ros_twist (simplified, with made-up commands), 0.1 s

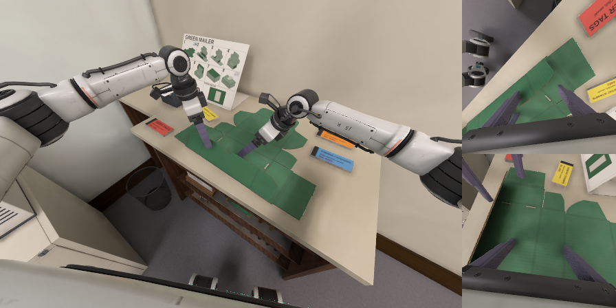R 597 -2 19, 25 44 -86, 87 -50 0, 127. L 572 177 64, 8 -15 -99, 88 47 0, 100. Base. Camera 147 11 448, 67 10 -74, 15 -99 0

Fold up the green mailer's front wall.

right_twist: {linear: {x: 0.000, y: 0.000, z: 0.000}, angular: {x: 0.00, y: 0.00, z: 0.00}}
right_gripper: {position: 0.128}
left_twist: {linear: {x: -0.126, y: 0.148, z: -0.010}, angular: {x: 0.27, y: 0.28, z: 1.30}}
left_gripper: {position: 0.100}
cmd_vel: {linear: {x: 0.000, y: 0.000}, angular: {z: 0.00}}
